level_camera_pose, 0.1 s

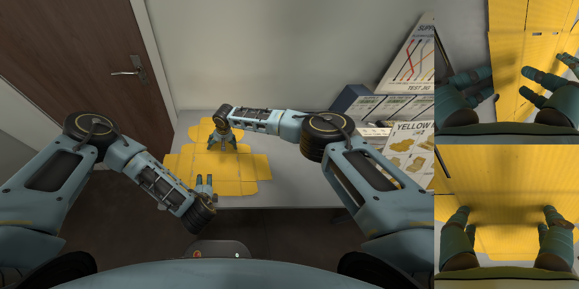R 24 567 444, -1 98 17, -100 0 -1, 112, tips 19 -67 130, 19 67 130, -19 66 131, -19 -66 131. L -47 571 216, 0 81 59, 0 -59 81, 39, tips 19 28 113, 19 -28 112, -19 -28 112, -19 28 113. Base. Head 0 52. Camera 1354, 0 79 62, 100 0 0
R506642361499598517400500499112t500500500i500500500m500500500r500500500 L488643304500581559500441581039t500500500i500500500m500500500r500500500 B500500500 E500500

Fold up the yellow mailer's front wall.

R506644361500598518400500500102t501509503i500488504 L489640305500571570500430571040t500499500i500499500m500499500
